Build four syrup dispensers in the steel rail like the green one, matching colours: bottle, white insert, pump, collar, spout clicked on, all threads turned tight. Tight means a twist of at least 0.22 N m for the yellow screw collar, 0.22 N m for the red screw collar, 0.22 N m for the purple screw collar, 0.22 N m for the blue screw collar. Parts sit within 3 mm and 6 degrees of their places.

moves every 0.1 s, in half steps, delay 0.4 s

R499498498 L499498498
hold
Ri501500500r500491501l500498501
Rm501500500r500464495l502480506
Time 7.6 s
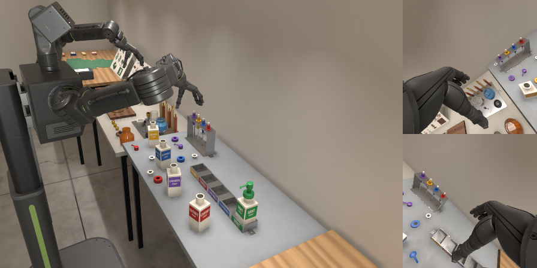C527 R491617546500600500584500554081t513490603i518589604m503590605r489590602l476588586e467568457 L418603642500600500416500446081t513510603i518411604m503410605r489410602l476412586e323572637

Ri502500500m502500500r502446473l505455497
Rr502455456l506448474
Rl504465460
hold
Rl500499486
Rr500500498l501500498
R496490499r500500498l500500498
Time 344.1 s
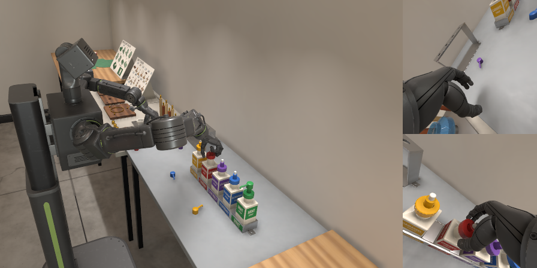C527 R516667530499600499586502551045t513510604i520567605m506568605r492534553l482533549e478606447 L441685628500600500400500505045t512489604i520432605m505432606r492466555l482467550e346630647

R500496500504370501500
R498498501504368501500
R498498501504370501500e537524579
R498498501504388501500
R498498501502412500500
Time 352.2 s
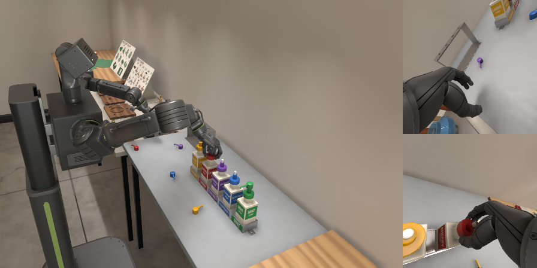C527 R517668529500600500593500462032t512517604i520562605m505561605r492535547l482534543e479592470 L441685629500600500400500505045t512489604i520432605m505432606r492466555l482467550e346630647

R499500498500502500500t502512498i499493499m500494498r500501500e498496508
R499500498500504500500t501505499i499497499m500497499e496492509
R499500496500502500500t500499500i500501500m500501500r500499500e496492509
R500500498500498500500t500499500r500499500
R500498498500496500500t500499500i500502500m500502500
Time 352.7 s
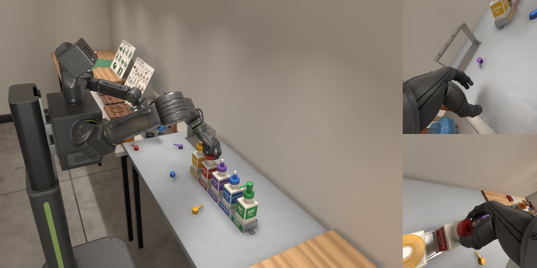C527 R516668529500600500590500457032t512517604i520562605m505561605r491535547l482535543e479592472 L441685629500600500400500505045t512489604i520432605m505432606r492466555l482467550e346630647

R500498498500488500500t500498500i500502500m500503500
R500498498500454500500t500496500i500504500m500504500
R499500498502412500500t500496500m500504500
R498500500502382500500t500496500i500502500e502562377
R499500498502370500500t500498500r500500501l500500501e504602363
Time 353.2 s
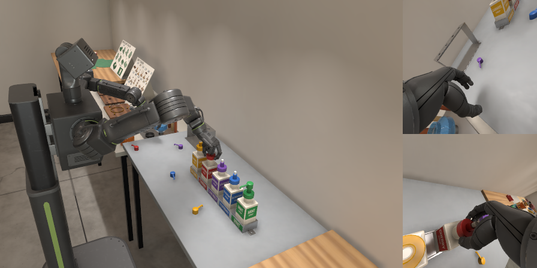C527 R517668529500600500591500458036t513515604i520564605m505563605r491535547l482535543e479591472 L441685629500600500400500505045t512489604i520432605m505432606r492466555l482467550e346630647

R501500496502368499500t500499500r500499505l500499503e497612374
R503498495502368499500t500501500i500501500
R502498499502368499500l501499504
R500496500502368499500l500500503
R501498502502370499500r500500502
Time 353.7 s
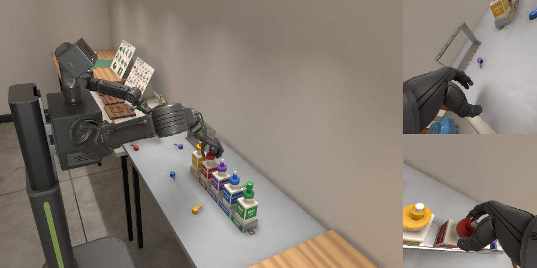C527 R516668530499600499597502526045t512510604i520567605m506568605r491535548l482535543e479603450 L441685629500600500400500505045t512489604i520432605m505432606r492466555l482467550e346630647

R501496502504370501500
R500498502504368501500r500500502l500500501
R498498501504368501500r500500502
R496498501504366501500e537520585
R495498503504374501500t500503500i499497500m500497500l501499501
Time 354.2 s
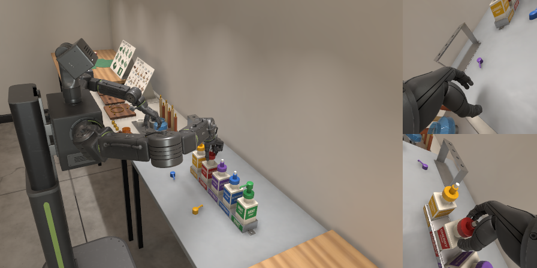C527 R517668529500600498534502594045t512511604i521568605m506568605r492534553l481534548e478614443 L441685629500600500400500505045t512489604i520432605m505432606r492466555l482467550e346630647

R495496503502408500500t500505500i499495500m500495500
R496498501500450500500t500505500
Rt500505500i500495500m500495500
R499498498500500500500t500504500i500496500m500495500
Rt500499500i500496500m499500500
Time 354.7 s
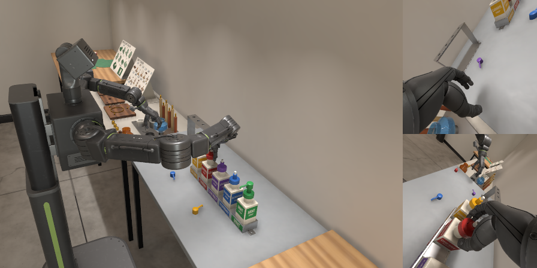C527 R517668530500600500443500582042t513512604i520567605m505566605r492534555l482533549e485619458 L441685629500600500400500505045t512489604i520432605m505432606r492466555l482467550e346630647

R499500498500514500500t500503499i500500501m500499499
R500500498498548500500t501509499i500498500m500496499r500500499l500500499
R501500496498588500500t501515497i499495499m500493498r500500497l500500498e477484433
R501498494500618498500t502515497i499493498m500492498l501500498
R499500494502628499500t502515497i499492498m500491498l501500498
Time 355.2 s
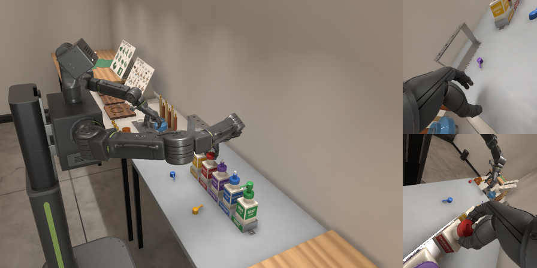C527 R517668530500600500433500574035t512514605i520561605m505562605r492534555l482533550e485619459 L441685629500600500400500505045t512489604i520432605m505432606r492466555l482467550e346630647

R499500496502632499500r500500498l501500498e463458438
R499500498502632499500r500500498
R499500498502628499500r500500498l500500498e481456483
R499500498502626499500
R499500498502628499500t501515497r500500498l500500498
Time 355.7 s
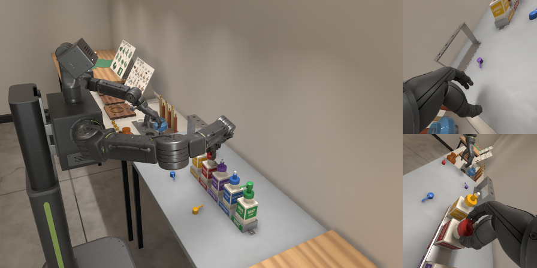C527 R517668529500600498496502600032t513517604i520562605m506562605r492534553l483533547e479615444 L441685629500600500400500505045t512489604i520432605m505432606r492466555l482467550e346630647

R499500498502630499500
R499500498500632498500e523468575
R499500498500634498500m499491498r500501498l500501499e524458598
R497500497498634500500e515434625
R495500497498628500500t501512498i499494499m499493498r500501499e499416642
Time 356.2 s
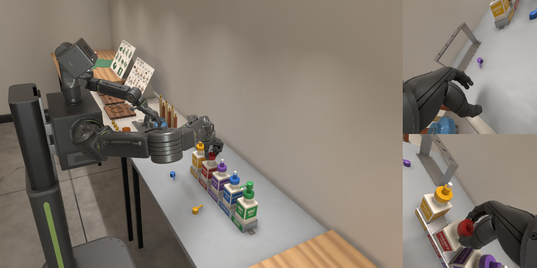C527 R517668529499600499579501561032t513517604i520561605m506562605r492533550l482533545e478607445 L441685629500600500400500505045t512489604i520432605m505432606r492466555l482467550e346630647

R497500495499596498500t500504500i500498500m500497500r500500501e490426619
R497498495499556498500t500499500i500501500m501500500l500499501
Rt500499500m501502500r500499501e492478533
R499500496498502500500t500499500i500502500m500502500
R499500496498496500500t500499500i500503500m500503500
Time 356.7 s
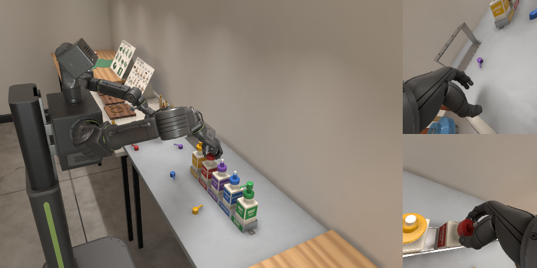C527 R516668529499600501596501471032t513517604i520561605m505562605r492534548l482534544e480593469 L441685629500600500400500505045t512489604i520432605m505432606r492466555l482467550e346630647

R499498498500488500500t500496500i500505500m500505500r500500501
R500498498500456500500t500496500i500505500m500504500r500500503l500500501
R500500500500416502500t501496500i500503500e501528416
R500500500500386502500t500498500l500500503e506570378
R500500500502372500500r500500502e505606359
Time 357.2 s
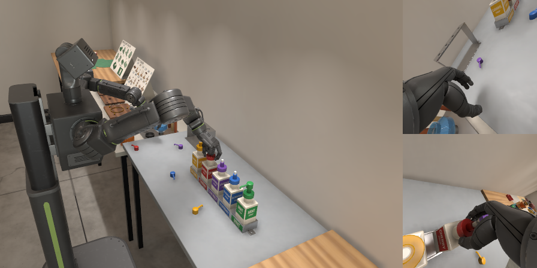C527 R516668529500600500590500457038t512514605i520564605m506565606r492533549l482533545e478590472 L441685629500600500400500505045t512489604i520432605m505432606r492466555l482467550e346630647

R503498497502370499500t500501500l500500503e495606373
R503498495502368499500r500500503l501500503
R500498498502368499500r500500502l501500501
R500498500502368499500l500500501
R501496502504368499500l500500501
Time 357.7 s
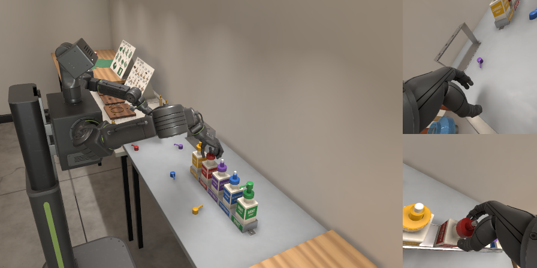C527 R516668530499600499597502524046t512510605i520568605m506568606r492533553l482533547e479604450 L441685629500600500400500505045t512489604i520432605m505432606r492466555l482467550e346630647

R502496500504368501500
R501496502504368501500
R497498503504368501500e536534564
R495498503504368501500
R495498503504372501500t500502500i500498500m499497500e538512600
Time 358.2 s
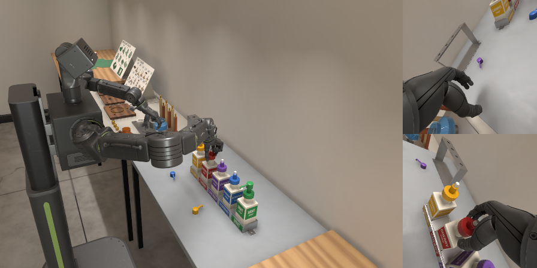C527 R517668529500600498535502594045t513511605i520568605m506568606r492533555l482533550e478614442 L441685629500600500400500505045t512489604i520432605m505432606r492466555l482467550e346630647

R496498501502404500500t500505500i500495500m499494500
R496498501500446500500
Rt500505500i500495500m500494500
R497498497498498500500t500504500i500495500m500497500
R499498498500504500500t500499500i500495500m500500499
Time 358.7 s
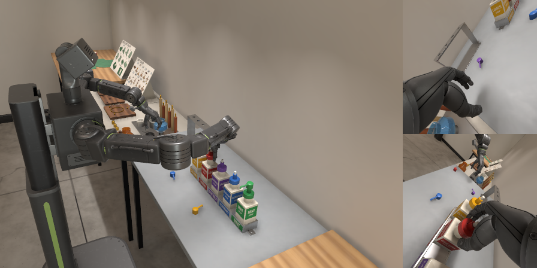C527 R517668530500600500444500583043t513511605i520567605m505567606r492533555l482533550e485619458 L441685629500600500400500505045t512489604i520432605m505432606r492466555l482467550e346630647

R500498498500510500500i500495500
R500500498500544500500t500505499i499499500m500496499
R501500496500584500500t501513498i499497499m500493499r500501498l500500498
R501500494500616498500t501514498r500500497l501500498e467480414
R499500494500628498500t502513498i499495499m500492498
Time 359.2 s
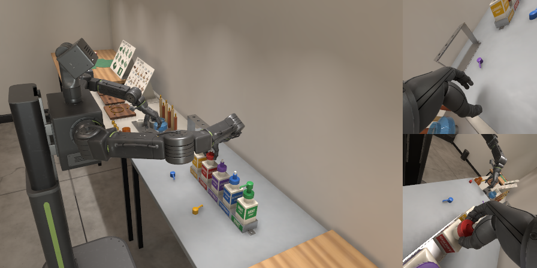C527 R516668530500600500433500574035t512514605i521561605m505563605r492533555l482533550e485619459 L441685629500600500400500505045t512489604i520432605m505432606r492466555l482467550e346630647

R499500496502630499500t502514497i499494499m500491498r500500498l501500498e463456438
R499500498502628500500m500491497r500500498
R499500498502626500500t501514497r500500498l500500498e480456481
R499500496502626499500r500500498l500500498
R499500498502628499500r500500498
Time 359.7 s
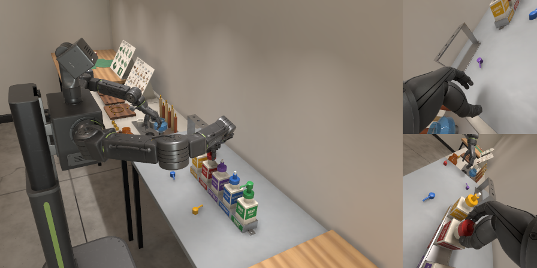C527 R517668529500600498494502600032t513517604i520561605m505562605r492533552l483533548e479614445 L441685628500600500400500505045t512489604i520432605m505432606r492466555l482467550e346630647

R499500498502630499500
R499500498500632498500r499501498l500501498
R499500498500632498500e525462594
R497500497499632498500e517438619
R495500497499632498500e501416642
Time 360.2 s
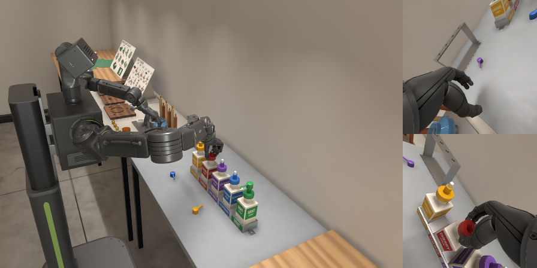C527 R517668529499600499577501564032t513517604i520560605m505562605r492533550l482533545e477606445 L441685629500600500400500505045t512489604i520432605m505432606r492466555l482467550e346630647

R495500495497604497500e493426624
hold
R499500496498524500500
hold
hold
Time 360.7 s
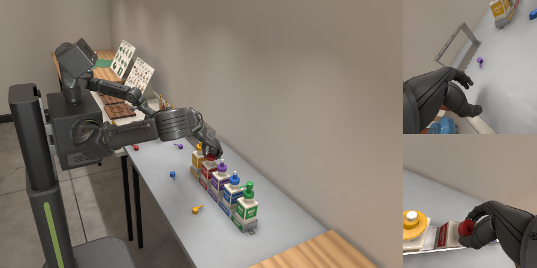C527 R516668529499600501596501473032t513517604i520560605m505562605r491534548l482534544e480594468 L441685629500600500400500505045t512489604i520432605m505432606r492466555l482467550e346630647

R499500498
Rt500513497i499495499m500492498r500501499
Rt500506499i500498499m500496499r500501500
R499500498500502500500t500499500i500501500m500501500r500499500e495492511
Rt500499500r500499500e495490511
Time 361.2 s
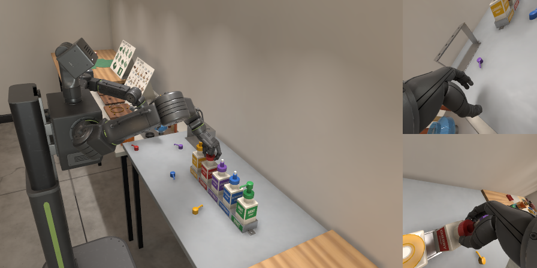C527 R516668529500600500590500457032t513517604i520560605m505562605r491534548l482534544e479592472 L441685629500600500400500505045t512489604i520432605m505432606r492466555l482467550e346630647

R499500498500500500500t500498500i500502500m500502500
R500498498500496500500t500498500i500502500m500502500
R501498496500494500500t500496500i500504500m500504500
R501498496500464500500t500496500i500505500m500504500r500500503l500500502
R500500498500424500500l500499503
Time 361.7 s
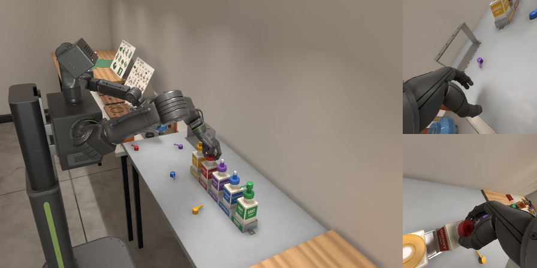C527 R516668529500600500590500456035t513515604i520562605m505563605r492534548l482534544e479590473 L441685629500600500400500505045t512489604i520432605m505432606r492466555l482467550e346630647

R498500500502388500500t500499500r500500506e503558384
R498500500502374500500l500499504e504598361
R500500498502370500500e499612366
R503498495502368499500r500500502l501500503
R503498497502368499500
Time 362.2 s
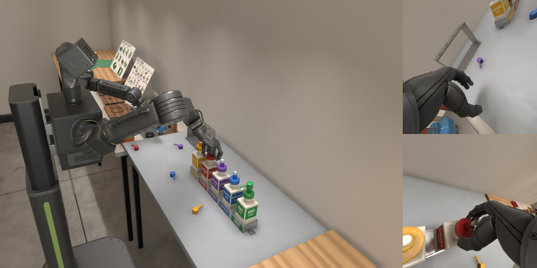C527 R517668529499600499598500482045t513510604i520567605m505568605r492534550l482533546e478593463 L441685629500600500400500505045t512489604i520432605m505432606r492466555l482467550e346630647

R500496500502368499500r500500501
R500498502504368499500
R501498502504368501500
R501498502504368501500i499500500
R499496504504368501500
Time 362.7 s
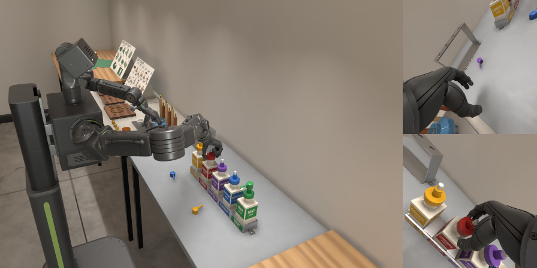C527 R517669529499600498571502571045t513510604i520568605m505568605r492533555l482533550e477610442 L441685628500600500400500505045t512489604i520432605m505432606r492466555l482467550e346630647

R495498503504368501500e537522579
R493498503504368501500t500501500i500499500m500499500
R496498501502396500500t500505500i500495500m500495500
R496496501502436500500
Rt500505500i500495500m500495500
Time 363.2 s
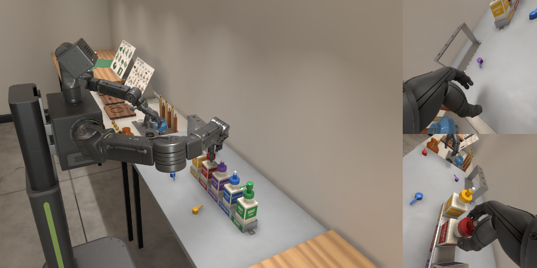C527 R517668529500600498482502598045t513510604i520568605m505568605r492534555l483533550e482618449 L442685628500600500400500505045t512489604i520432605m505432606r492466555l482467550e346630647

R497498497498496500500t500504500i500496500m500495500
R499500498498504500500t500501500i500496500m500495500
R499500498498508500500t500499500i500496500m500501500
R500500498500536500500i500496500m500501500e492492473
R501500496500576500500t500506499i500499500m500497499
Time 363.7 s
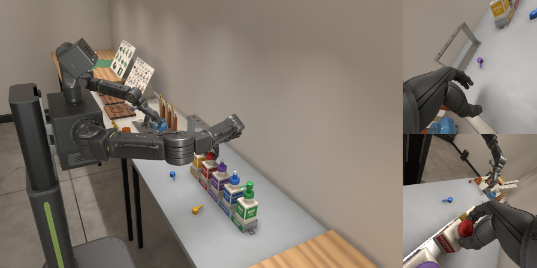C527 R516668530500600500432500573036t513515604i520563605m505563605r492534555l483533550e486620460 L441685629500600500400500505045t512489604i520432605m505432606r492466555l482467550e346630647

R501500496500612498500t500511498i500497499m500494498r500501498l500500498
R501500494500628498500t501516497i499495499m500491498r500500497e462470417
R501498496502630499500i499494499
R501498496502628499500i499494499m499491498r500500498l501500498
R497500497502626499500r500500498e477462474
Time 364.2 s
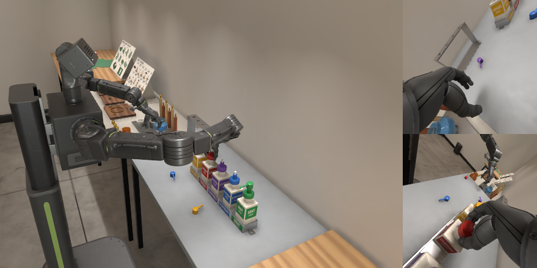C527 R517668530500600499454501589034t512515604i520560605m505563605r492534555l483533550e483618452 L441685629500600500400500505045t512489604i520432605m505432606r492466555l482467550e346630647

R497500497502626499500r500500498l501500498e492484492
R497500497502628499500r500500498l500500498
R501498496502630499500
R501500496502632499500r500500498l500500498e524474565
R499500496500632498500e526460588
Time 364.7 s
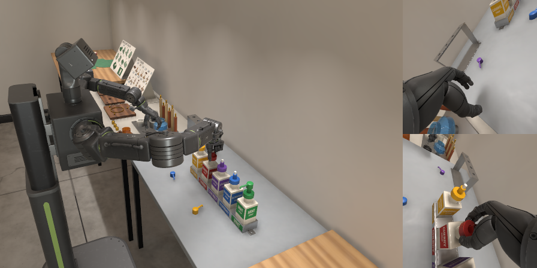C527 R517669529500600498545502589032t513517604i520559605m505562605r492534551l483533547e477610442 L441685629500600500400500505045t512489604i520432605m505432606r492466555l482467550e346630647

R497500497500634498500e520434616
R497500497499632498500e506412639
R497500495499612498500t500507499i500497499m500495499e493414632
R499500496499572498500t501500500i500501500m500500501e488438592
Rt500499500m500501500
